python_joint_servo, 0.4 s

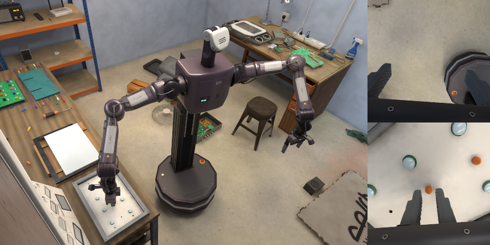R joints 25 83 -54 67 -61 5 -3, 335 -631 805, 0 0 -100, -97 25 0, 20. L joints -49 122 13 96 -48 16 119, 439 455 898, 0 0 -100, 0 -100 0, 110. Torso joints 765. Base. Camera 1080 -659 2069, -64 34 -69, 41 91 7
right.servo_j([0.441, 1.451, -0.934, 1.170, -1.071, 0.086, -0.044])
right.gripper.move(0.020)
left.servo_j([-0.860, 2.121, 0.234, 1.668, -0.842, 0.285, 2.083])
left.gripper.move(0.110)
torso.move(0.765)
base.move(0.000, 0.000, 0.000)

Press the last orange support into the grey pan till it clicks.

right.servo_j([0.450, 1.498, -0.919, 1.218, -1.102, 0.098, -0.025])
left.servo_j([-0.861, 2.121, 0.234, 1.667, -0.842, 0.285, 2.083])
